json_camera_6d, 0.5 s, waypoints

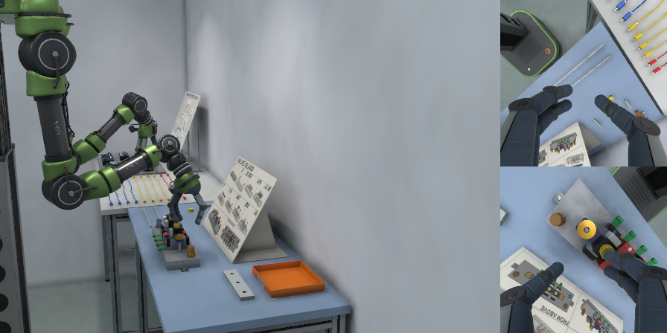R -200 168 1732, 0 98 21, -92 -8 38, 53, tips 0 -36 145, 12 35 146, -12 35 146. L -407 -34 2155, 0 98 20, 46 -18 87, 30, tips 0 24 145, 12 -23 147, -12 -23 147. Base. Camera 1453, 0 -98 -21
{"right": {"position": [-0.200, 0.168, 1.732], "rotation": [-0.390, 0.191, -0.901, -0.921, -0.083, 0.381], "gripper": 0.053, "thumb": [0.000, -0.036, 0.145], "index": [0.012, 0.035, 0.146], "middle": [-0.012, 0.035, 0.146]}, "left": {"position": [-0.407, -0.034, 2.155], "rotation": [-0.886, -0.093, 0.454, 0.463, -0.178, 0.868], "gripper": 0.030, "thumb": [0.000, 0.024, 0.145], "index": [0.012, -0.023, 0.147], "middle": [-0.012, -0.023, 0.147]}, "base": [0.000, 0.000, 0.000]}

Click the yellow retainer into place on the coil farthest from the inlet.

{"right": {"position": [-0.201, 0.175, 1.734], "rotation": [-0.390, 0.192, -0.901, -0.921, -0.082, 0.381], "gripper": 0.054, "thumb": [0.000, -0.036, 0.145], "index": [0.012, 0.035, 0.148], "middle": [-0.012, 0.035, 0.146]}, "left": {"position": [-0.407, -0.034, 2.155], "rotation": [-0.886, -0.094, 0.454, 0.463, -0.178, 0.868], "gripper": 0.029, "thumb": [0.000, 0.024, 0.145], "index": [0.012, -0.024, 0.147], "middle": [-0.012, -0.023, 0.147]}, "base": [0.000, 0.000, 0.000]}
